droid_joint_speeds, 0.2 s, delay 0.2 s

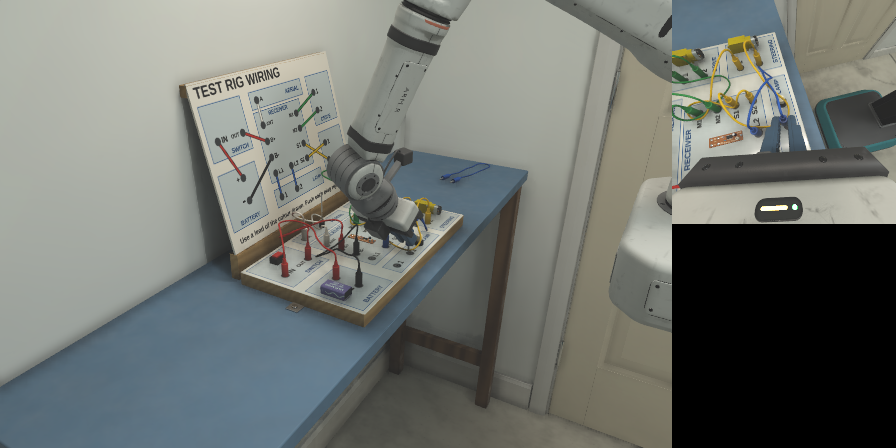R joints -22 56 103 137 -56 -23, 520 49 881, -12 -65 -75, -99 17 1, 11. Torso joints 613. Base. Camera 138 908 1346, 48 -77 -43, -85 -53 0

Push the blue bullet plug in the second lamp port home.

[0.01, -0.04, 0.02, 0.01, -0.01, -0.02, 1.00, 0.000, 0.000, 0.000, 0.00]
